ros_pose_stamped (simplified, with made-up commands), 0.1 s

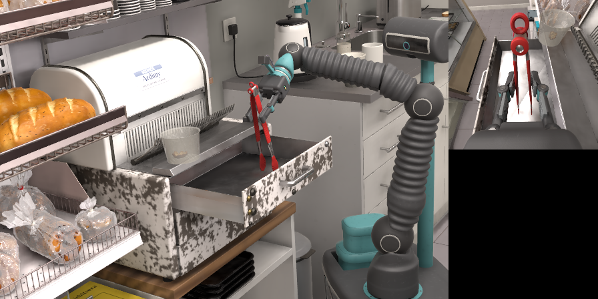R 69 -386 183, 61 -61 -51, -71 -71 0, 28. Camera 1938 -754 744, -94 14 -32, 17 98 -8
pose: {position: {x: 0.0687, y: -0.3856, z: 0.1829}, orientation: {x: 0.803, y: -0.334, z: 0.456, w: 0.189}}
gripper: {position: 0.0284}

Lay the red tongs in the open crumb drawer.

pose: {position: {x: 0.0963, y: -0.4141, z: 0.1638}, orientation: {x: 0.813, y: -0.338, z: 0.439, w: 0.181}}
gripper: {position: 0.0276}
